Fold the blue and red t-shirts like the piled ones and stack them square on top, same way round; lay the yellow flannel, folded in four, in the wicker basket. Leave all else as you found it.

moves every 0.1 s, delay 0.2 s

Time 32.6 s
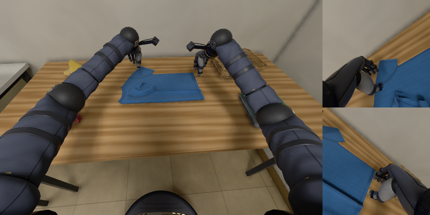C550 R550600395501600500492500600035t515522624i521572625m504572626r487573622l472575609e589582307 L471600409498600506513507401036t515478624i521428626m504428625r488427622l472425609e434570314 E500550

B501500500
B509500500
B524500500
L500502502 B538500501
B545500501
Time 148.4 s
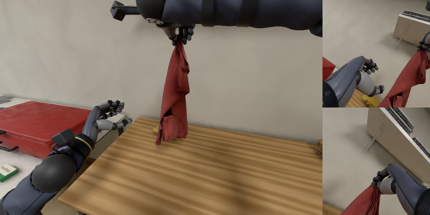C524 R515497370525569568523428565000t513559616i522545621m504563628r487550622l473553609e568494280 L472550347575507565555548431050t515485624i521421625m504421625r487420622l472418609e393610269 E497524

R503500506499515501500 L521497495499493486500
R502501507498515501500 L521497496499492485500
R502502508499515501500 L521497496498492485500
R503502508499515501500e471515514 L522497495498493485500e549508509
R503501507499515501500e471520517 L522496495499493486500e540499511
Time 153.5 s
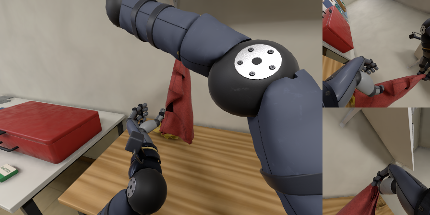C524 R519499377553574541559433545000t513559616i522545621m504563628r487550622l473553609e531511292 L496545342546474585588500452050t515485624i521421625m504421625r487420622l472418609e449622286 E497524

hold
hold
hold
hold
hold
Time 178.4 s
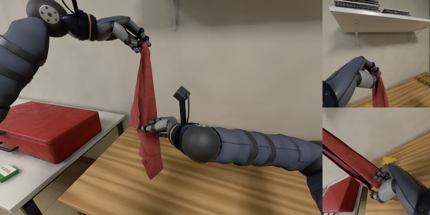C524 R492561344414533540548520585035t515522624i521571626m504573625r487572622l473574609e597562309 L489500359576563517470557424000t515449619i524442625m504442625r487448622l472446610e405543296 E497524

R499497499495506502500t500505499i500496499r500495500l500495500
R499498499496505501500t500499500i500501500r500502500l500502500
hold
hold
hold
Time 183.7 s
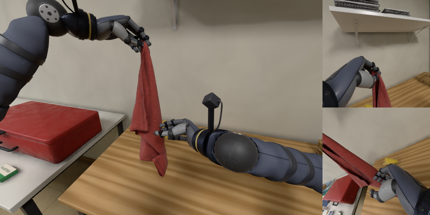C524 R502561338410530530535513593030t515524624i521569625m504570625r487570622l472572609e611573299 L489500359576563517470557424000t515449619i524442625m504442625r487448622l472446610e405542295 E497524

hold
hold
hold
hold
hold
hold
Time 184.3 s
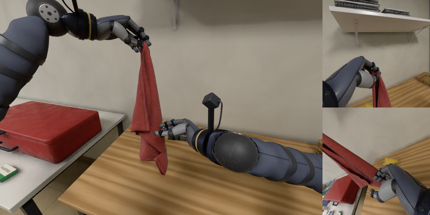C524 R502561338410530530535513593030t515524624i521569625m504570625r487570622l472572609e611573299 L489500359576563517470557424000t515449619i524442625m504442625r487448622l472446610e405542295 E497524

hold
hold
hold
hold
hold
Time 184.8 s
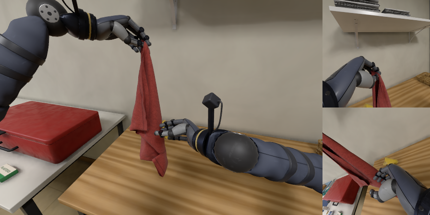C524 R502561338410530530535513593030t515524624i521569625m504570625r487570622l472572609e611573299 L489500359576563517470557424000t515449619i524442625m504442625r487448622l472446610e405542295 E497524

hold
hold
hold
hold
hold
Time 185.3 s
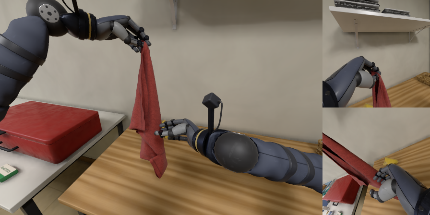C524 R502561338410530530535513593030t515524624i521569625m504570625r487570622l472572609e611573299 L489500359576563517470557424000t515449619i524442625m504442625r487448622l472446610e405542295 E497524

hold
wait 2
R497502501500500501500m500499500
R495503502501500502500m500501500
R492505504502501503500t500505500i500497500m500499500
R490506505503501503500t500501500i500499500r500499500l500499500
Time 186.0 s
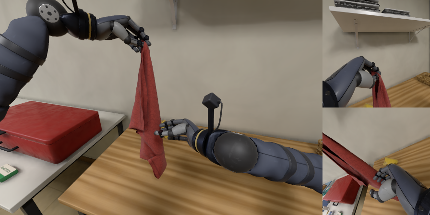C524 R502561338409530530535513593030t515524624i521569625m504570625r487570622l472572609e611573299 L489500359576563517470557424000t515449619i524442625m504442625r487448622l472446610e405542295 E497524

R489506506503501503500t500505499i500497499e492509505
R489505505503501503500t500498500i500501500e492507505
R489505505502501503500
R488504505
R488502506501500501500
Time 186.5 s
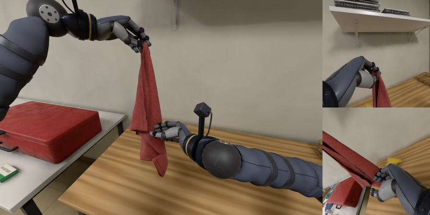C524 R497564341409524533536511593025t515528624i521567625m504569625r487569622l472571609e606578302 L489500359576563517470557424000t515449619i524442625m504442625r487448622l472446610e404543295 E497524

R488502505501500501500
R489502505
R488501504
R487500503
R487500502
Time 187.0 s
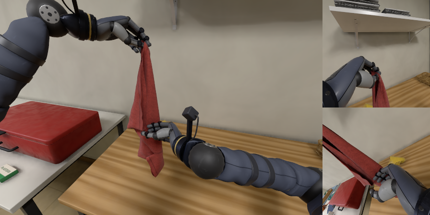C524 R491566344408521533536510593028t515525624i521568625m504569625r487569622l472571609e600581305 L489500359576563517470557424000t515449619i524442625m504442625r487448622l472446610e404543295 E497524

R490500502
R494500502e494497504
R497500500
hold
hold
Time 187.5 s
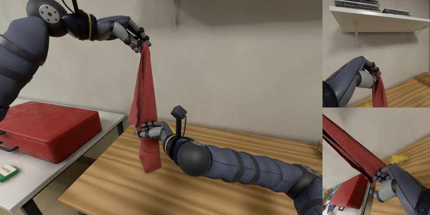C524 R485566345408521534536510593028t515525624i521568625m504569625r487569622l472571609e594581308 L489500359576563517470557424000t515449619i524442625m504442625r487448622l472446610e405542295 E497524

hold
hold
hold
hold
hold
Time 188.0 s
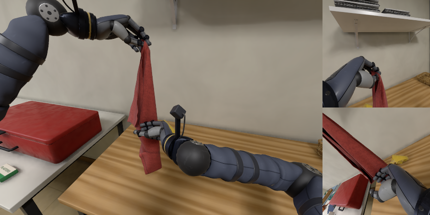C524 R484565345408521534536510593028t515525624i521568625m504569625r487569622l472571609e594580308 L489499359576563517470557424000t515449619i524442625m504442625r487448622l472446610e405542295 E497524

hold
hold
hold
hold
hold
hold
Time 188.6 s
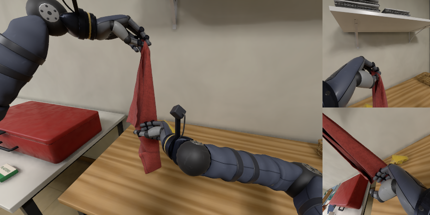C524 R484565345408521534536510593028t515525624i521568625m504569625r487569622l472571609e594580308 L489499359576563517470557424000t515449619i524442625m504442625r487448622l472446610e405542295 E497524

hold
hold
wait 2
R503499499 L500499500500498501500
R507498498500500499500t500498500i500502500m500501500r500502500l500502500 L500498500500496501500
R511497497499501498500 L501497499501494502500
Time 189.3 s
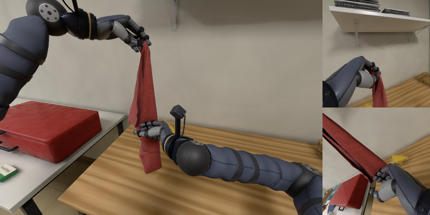C524 R485565345408521534536510593028t515525624i521568625m504569625r487569622l472571609e594580308 L489499359576563517470557424000t515449619i524442625m504442625r487448622l472446610e405542295 E497524

R512495496t500498500i500502500m500502500r500502500l500502500 L501496499501492503500
R513495496499501499500 L501496499500491503500
R514496495499501498500t500498500i500502500m500502500r500502500l500502500 L501497500500491503500
R514496495m500502500 L501496500501491503500
R513495496500501498500t500498500i500502500m500502500r500502500l500502500e511491495 L500496500501492503500
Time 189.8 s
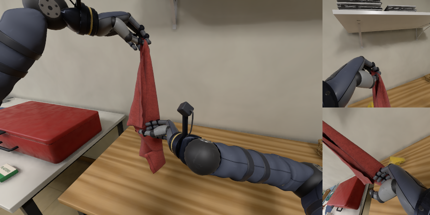C524 R490564344409523534538511592032t515523624i521571625m504570625r487571622l472573609e598579307 L489498360571566526477557421000t515449619i524442625m504442625r487448622l472446610e404538293 E497524

R513496496499501498500m500502500e512490494 L500497500500492503500
R513496496499501498500t500498500i500502500m500502500r500502500l500502500 L501497500500491503500
R513496496499501498500 L501496500501491503500
R514496495t500497500i500502500m500502500r500502500l500503500 L501496499501491503500
R514495496500501498500i500502500 L501496500500491503500
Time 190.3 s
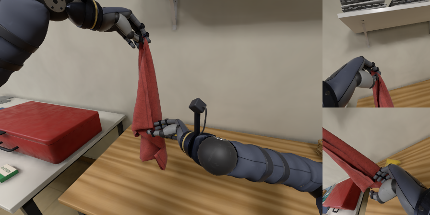C524 R497562342411527536540510591037t515521624i521573625m504573625r487574622l472576609e605575304 L489497360562569538487556418000t515449619i524442625m504442625r487448622l472446610e405533291 E497524

R513495496499501498500t500497500i500502500m500502500r500502500l500502500 L501497500500491503500
R513495496499501498500 L501497500501492503500
R513496496t501498500i500502500m500502500r500503500l500502500 L501496500501492503500
R514496495499501498500r500502500 L501497500500491503500
R514496495t500498500i500502500m500502500r500502500l500502500 L501497500500491503500
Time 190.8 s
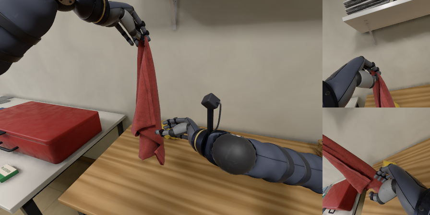C524 R505560340412530537542510590044t514517624i521576625m504576625r487576622l472579609e610573300 L489496361551572547497557418000t515448619i524442625m504442625r487448622l472446610e407527290 E497524

R513495496500501498500 L501496500500491503500
R512496496500501498500t500498500i500502500m500502500r500502500l500502500e511492491 L501496500501492503500e508487495
R510497497 L501497500501494502500
R507498498499501499500 L500498500500495502500
R503498499
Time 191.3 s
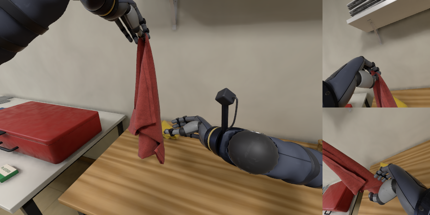C524 R512558338414533538544510590048t515515624i521578625m504579625r487579622l472581609e616569295 L489494361539574555507557418000t515448619i524442625m504442625r487448622l472446610e411521289 E497524

R501499500
hold
hold
hold
hold
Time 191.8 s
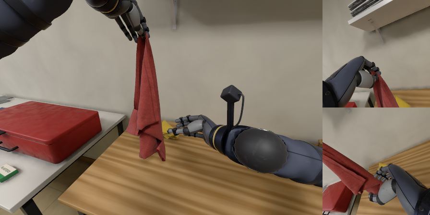C524 R514557337415535539544510589050t515514624i521579625m504579625r487580622l472582609e618568294 L489493362535574557510557419000t515448619i524442625m504442625r487448622l472446610e413519288 E497524

Ri500501500m500499500
Rt500494501i498508501m500490497r500494498l501498500
Rt500484502i496517501m501471479r501477488l503483498
Rt500478500i495519500m502466460r502461465l506462483
Rt500480498i496517497m502479460r502470454l506460461
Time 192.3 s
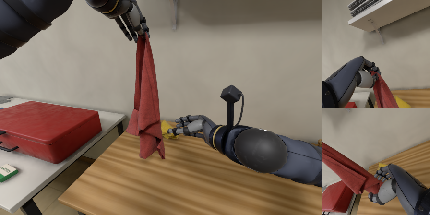C524 R514557337415535539544510589051t515513624i521582626m504577625r487579621l472582609e618568294 L489493362536574557510557419000t515448619i524442625m504442625r487448622l472446610e413519288 E497524

Rm501493472r502485460l504477455
Ri499505498r501498479
Rm500499494l500501488
Rl500501497
Rr500500499l501500498
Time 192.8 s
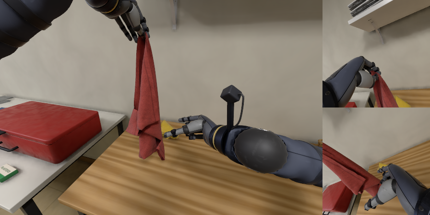C524 R514557337415535539544510589071t515488623i516605624m506544577r490540569l478538564e618568294 L489493362536574557510557419000t515448619i524442625m504442625r487448622l472446610e413519288 E497524

Rt500511502i500488502
Rt500517502i500482502
Rt500515501i500484501
Rt500510500i500488500
Rt500509499i500488500
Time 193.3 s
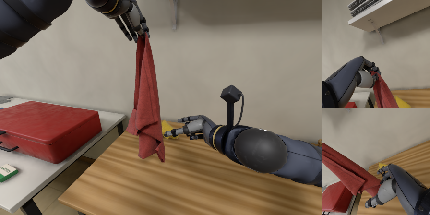C524 R514557337415534539544510589057t515497625i515594625m506544574r490540566l479539560e618568294 L489493362536574557510557419000t515448619i524442625m504442625r487448622l472446610e413519288 E497524

Rt500512500i500488500
Rt500511500i500488500
Rt500510500i500493500
Rt500509500i500495500
Rt500499500
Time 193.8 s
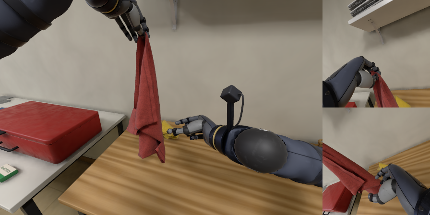C524 R514557337415534539544510589029t515515625i515575625m506544574r490540566l479539560e618568294 L489493362536574557510557419000t515448619i524442625m504442625r487448622l472446610e413519288 E497524

Rt501511498i501485497m500500498r500500498l500501498
Rt500504500i499498500m500500501r500500499l500501500
Rt501514497i501489497m500500499l500500499
Rt499499500i499506501m500500501l500500501
Rr500500501
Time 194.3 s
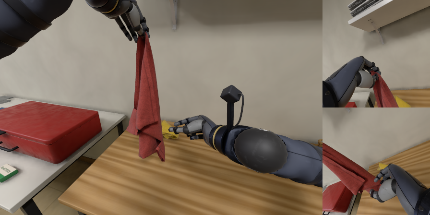C524 R514557337415535539544510589012t516526624i516563624m506543573r490540565l479539559e618568294 L489493362536574557510557419000t515448619i524442625m504442625r487448622l472446610e413519288 E497524

hold
Rt500498501
hold
hold
hold
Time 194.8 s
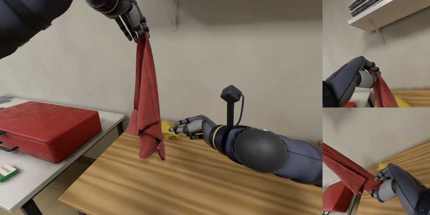C524 R514557337415535539544510589015t515526624i515568625m506543574r490540566l479539560e618568294 L489493362536574557510557419000t515448619i524442625m504442625r487448622l472446610e413519288 E497524

R497500503502503501500t500499500
R494499506504507501500i500501500
R491499509506510501500
R489499512507512501500
R488499512506512501500
R488499511505510501500
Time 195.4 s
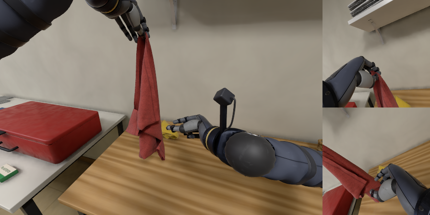C524 R512557340418531548552506585016t515525624i515569625m506543574r490540566l479539560e612569299 L489493362535574557510557419000t515448619i524442625m504442625r487448622l472446610e413519288 E497524

R489499510504507500500
R490500509e484499509
R490500508501501500500e490496506
R491500508
R491501507
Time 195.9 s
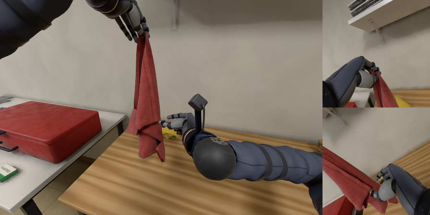C524 R506556346426526562564500577016t515525624i515569625m506543574r490540566l479539560e600570307 L489493362536574557510557419000t515448619i524442625m504442625r487448622l472446610e413519288 E497524

R492501506
R493501505
R496501503
hold
hold
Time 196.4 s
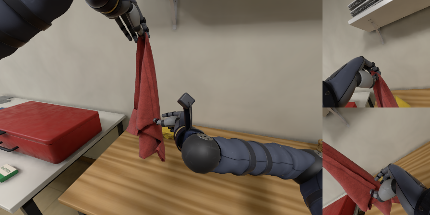C524 R502557350426526562564500577016t515525624i515569625m506543574r490540566l479539560e595570309 L489493362536574557510557419000t515448619i524442625m504442625r487448622l472446610e413519288 E497524

hold
hold
hold
hold
R496500504499497500500
R492500507499493501500t500501500
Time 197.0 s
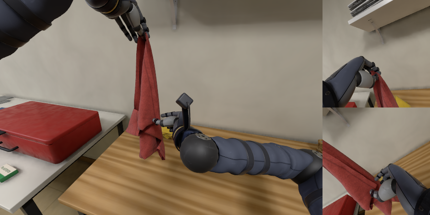C524 R501557350426526562564500577016t515525624i515569625m506543574r490540566l479539560e595570310 L489493362536574557510557419000t515448619i524442625m504442625r487448622l472446610e413519288 E497524

R493500505500491501500t501507499i501494499m500500499r500500499l500500499
R496499502500491500500t500501500i500498500m500500501r500501500l500499500
R498499500500494500500t501509498i501492498m500500499r500500499l500500499
Rt501516496i501486496m500500497r500500497l501500497
hold
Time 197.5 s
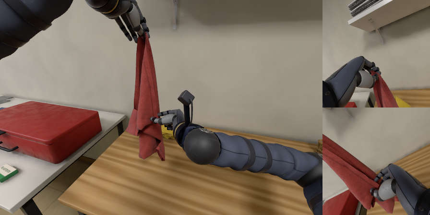C524 R498557352419526552554501584011t515528624i516566625m506543574r490540566l478539559e598571308 L489493362536574556510557419000t515448619i524442625m504442625r487448622l472446610e413519288 E497524

Rt501513496i502488497m500500497r500500497
Rt502519491i503482492m500500497r500500497l500500498
Rt503523489i504478489m500500497l500500498
Rt503527485i504474485m500500497r500500497l501501498
Rt503527485i503473484m500500497r500500497l501501498
